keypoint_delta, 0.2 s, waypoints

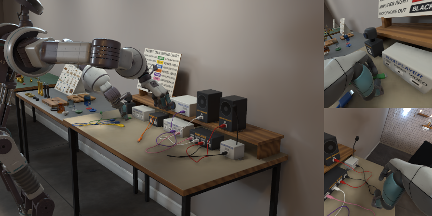R 10 534 1967, 21 97 15, 58 0 -82, 20, tips 24 30 133, 25 86 135, 9 54 93. L -235 774 2605, 36 93 7, 19 0 -98, 7, tips 25 -38 131, 27 -77 133, 9 -54 90. Base. Camera 1571, 0 26 97, 100 0 0

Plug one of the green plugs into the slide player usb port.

R500500501503499496498499503t500500500i500500500m500500499 L500500500502500493498500511t499506502i499494502m500499504 B500500500
